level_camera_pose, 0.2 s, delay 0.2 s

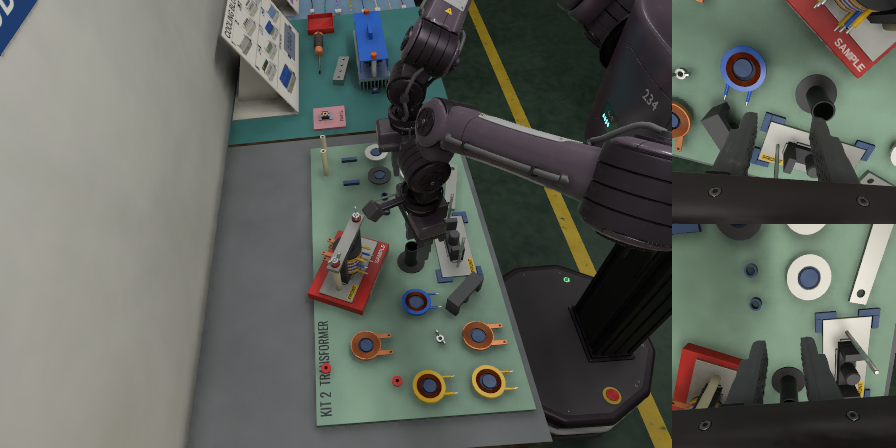R 81 719 691, 1 100 0, 100 -1 6, 27. L 87 734 509, 0 100 0, -29 0 96, 42. Base. Camera 1659, -7 79 61, 100 9 0
R520680423501600500600499506027 L522683377500600500471500596042 B500500500

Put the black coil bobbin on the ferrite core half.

R503681441500600500600500505027 L521693389500600500493500600042
